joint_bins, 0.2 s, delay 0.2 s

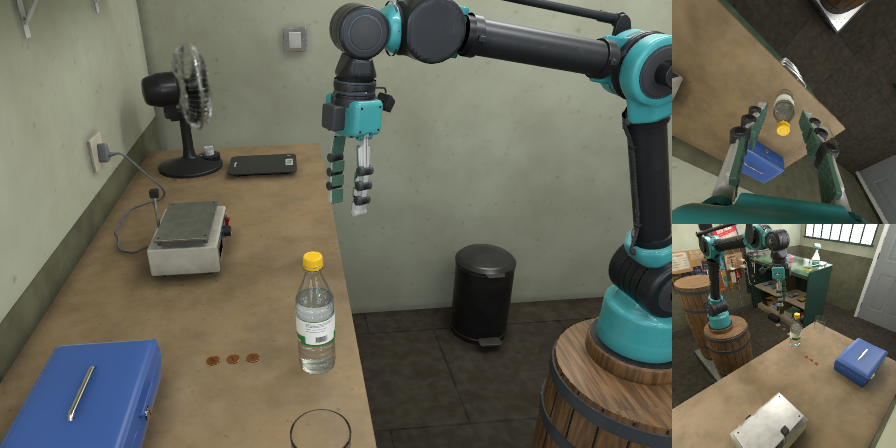R joints -8 17 78 2 85 -23, 845 56 291, 8 4 -100, -51 86 -1, 50. Camera 925 887 656, -7 -89 -44, -100 8 -2

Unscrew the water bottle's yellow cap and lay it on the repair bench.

125 137 130 128 127 129 109
